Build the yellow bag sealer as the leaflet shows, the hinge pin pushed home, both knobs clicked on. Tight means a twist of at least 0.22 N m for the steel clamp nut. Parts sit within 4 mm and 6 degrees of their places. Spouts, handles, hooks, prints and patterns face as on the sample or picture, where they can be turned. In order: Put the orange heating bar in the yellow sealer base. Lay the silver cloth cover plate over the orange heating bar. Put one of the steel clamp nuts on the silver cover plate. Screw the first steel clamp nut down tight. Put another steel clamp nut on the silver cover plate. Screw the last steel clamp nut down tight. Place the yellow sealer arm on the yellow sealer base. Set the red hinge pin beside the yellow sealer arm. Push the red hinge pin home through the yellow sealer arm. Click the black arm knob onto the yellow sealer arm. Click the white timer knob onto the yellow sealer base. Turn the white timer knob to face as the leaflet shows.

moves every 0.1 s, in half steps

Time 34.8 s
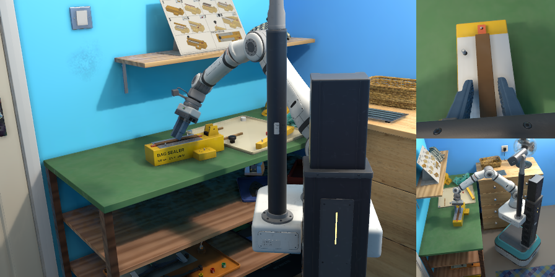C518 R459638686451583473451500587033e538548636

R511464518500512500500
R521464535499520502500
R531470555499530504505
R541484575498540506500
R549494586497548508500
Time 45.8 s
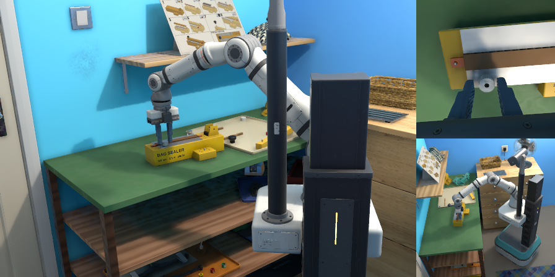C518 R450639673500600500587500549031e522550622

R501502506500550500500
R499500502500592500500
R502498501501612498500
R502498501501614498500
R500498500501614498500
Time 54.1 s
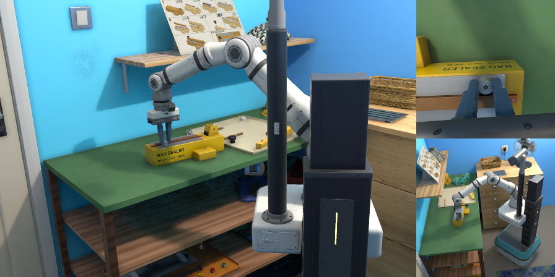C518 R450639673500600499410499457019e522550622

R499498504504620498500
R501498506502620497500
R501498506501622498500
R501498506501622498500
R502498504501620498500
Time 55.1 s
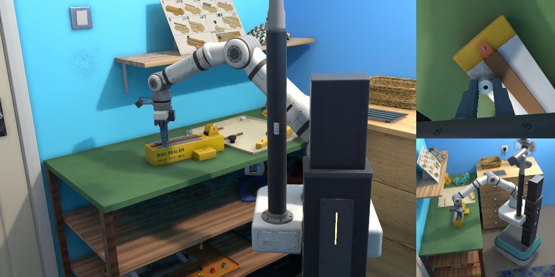C518 R450639674500600500508500600019e522550622

R503498502500548500510
R503498502500516500500
R503498502501488498500
R500500500500442500500
R498500499500402500500
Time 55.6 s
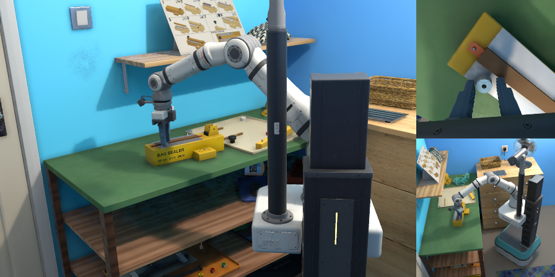C518 R450639674500600500521500598029e522550622

R500500500500384500500
R500498500500382500500
R500500500499382502500
R501500498499380502500
R501500498500380500500
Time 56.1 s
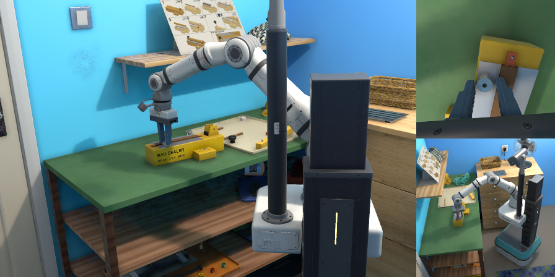C518 R450639674500600500424500565029e522550622

R498498499500380500500
R500500500498382499500
R500500500498382499500
R500500500500380500500
R500498500499380502500
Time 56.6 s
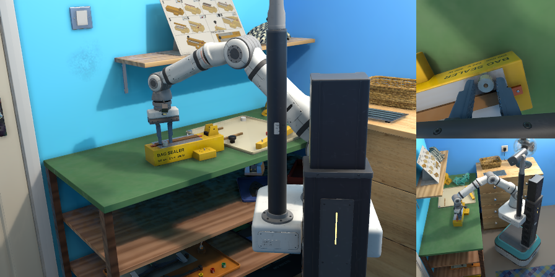C518 R450639674500600500408500462029e522550622

R500498500499382502500
R500500500500382500500
R500500500500380500500
R500500500500380500500
R500500500500382500500
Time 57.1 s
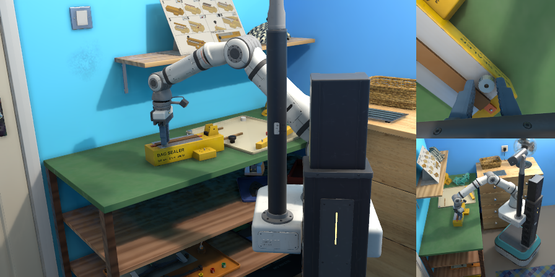C518 R450639674500600500492500400029e522550622

R500500500500382500500
R500500500500380500500
R500500500500380500500
R501498498500380500500
R500498500499382502500
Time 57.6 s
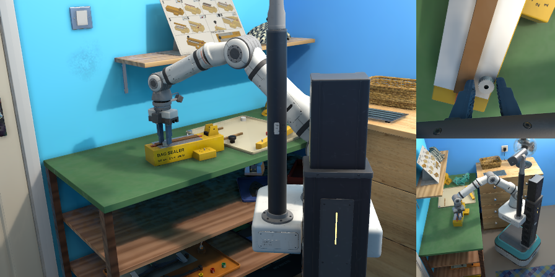C518 R450639674500600500585500447029e522550622

R500500500499382502500
R500500500500382500500
R500500500500380500500
R500500500500386500500
R500500500500420500500
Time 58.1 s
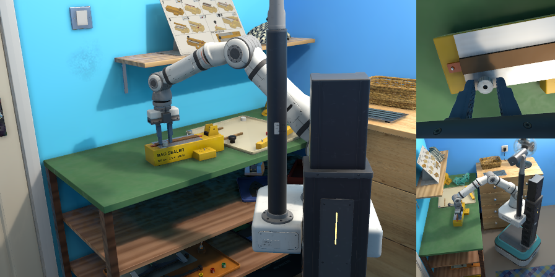C518 R450639674500600500587500549029e522550622

R500498500500456500471
R500498500500480500500
R500500500500492500500
R500500500500496500500
hold
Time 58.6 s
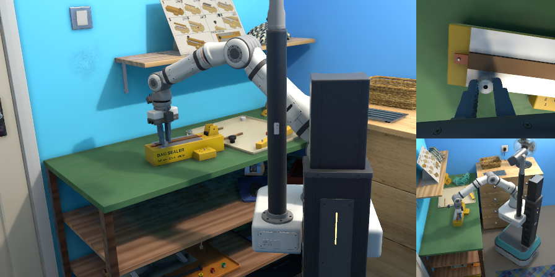C518 R450639674500600500574500568019e522550622

hold
hold
hold
R502500501500550500500
R502500501500600500500
R502500501500620500500
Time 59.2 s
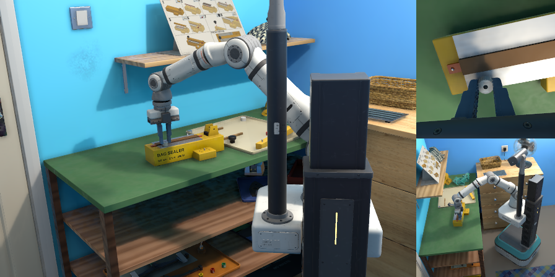C518 R450639674500600500596500528019e522550622

R502500501500620500500
R500500500500620500500
R500500500501620498500
R500500500501620498500
R500500500501620498500
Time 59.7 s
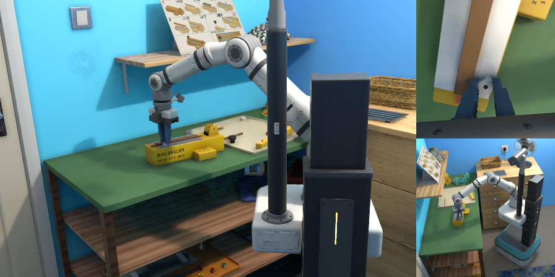C518 R450639674500600500568500427019e522550622

R499500502501620498500
R499500502500620500500
R499500502500622500500
R499500502500622500500
R498500503500620500500
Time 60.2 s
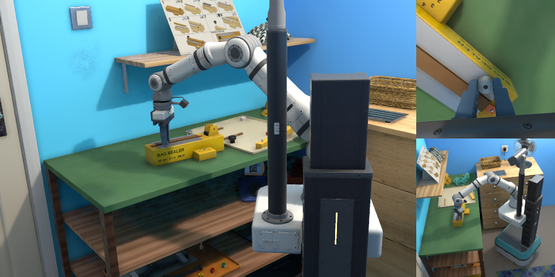C518 R450639674500600500465500406020e522550622

R498500503500620500500
R498500503501620498500
R499500504501620498500
R499500504501622498500
R499500504503622500500
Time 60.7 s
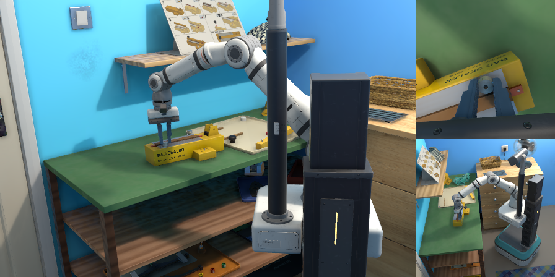C518 R450639673500600499401500490019e522550622

R499500504503620500500
R501500506501620498500
R501500506502620497500
R501498506502620497500
R502498504502620497500
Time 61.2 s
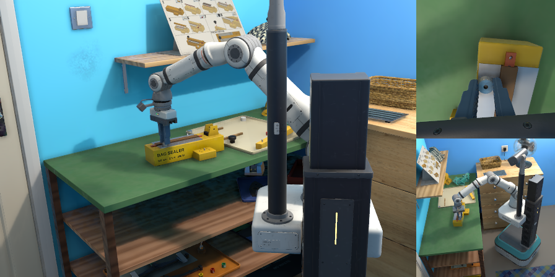C518 R450639674499600500437500578019e522550622

R502498504500622497500
R502498504500622497500
R503498502500614497500
R503498502500582497500
R503498502498548499510
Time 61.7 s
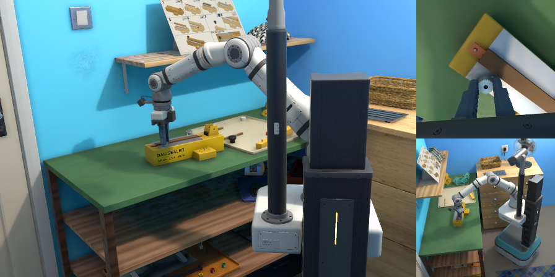C518 R450639674500600500531500595019e522550622

R503498502500516500500
R503498502500486500500
R503498502498442499500
R500500500498404499500
R498502499500384500500
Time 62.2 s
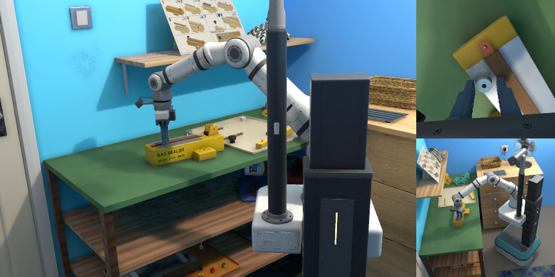C518 R450639674500600500491500600029e522550622

R501500498500380500500
R501498498500380500500
R500498500500380500500
R500500500499382502500
R500500500497382500500
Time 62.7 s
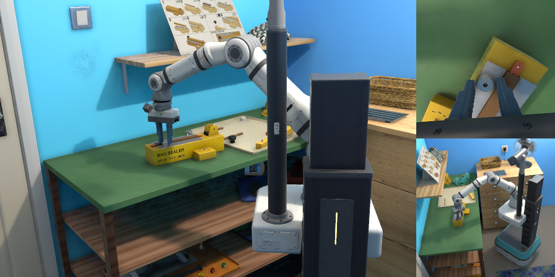C518 R450639674500600500412500547029e522550622

R500500500500380500500
R500500500500380500500
R498498499500382500500
R500500500500382500500
R500500500500380500500
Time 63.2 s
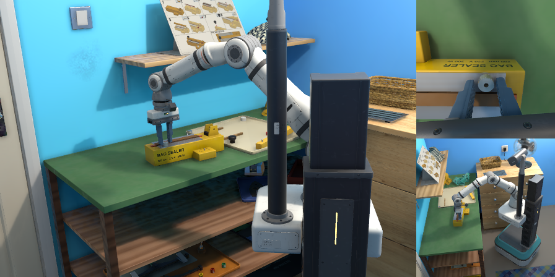C518 R450639674500600500424500434029e522550622

R500500500500380500500
R500500500500382500500
R500500500498382499500
R500498500498380499500
R500500500499380502500
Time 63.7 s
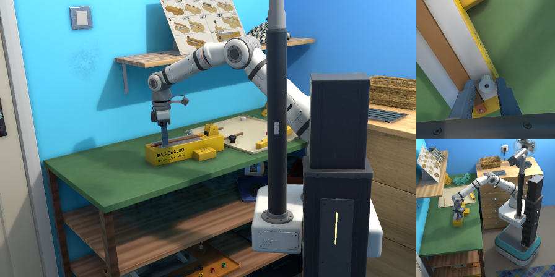C518 R450639674500600500524500403029e522550622

R501500498499380502500
R501498498500382500500
R500500500500382500500
R500500500500380500500
R500500500499380502500
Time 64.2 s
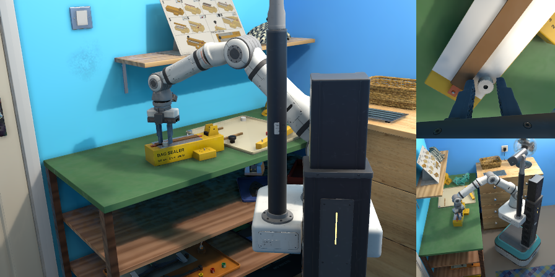C518 R450639674500600500597500477029e522550622

R500498500499382502500
R500498500500382500500
R500500500500388500500
R500500500500418500500
R500500500500456500471
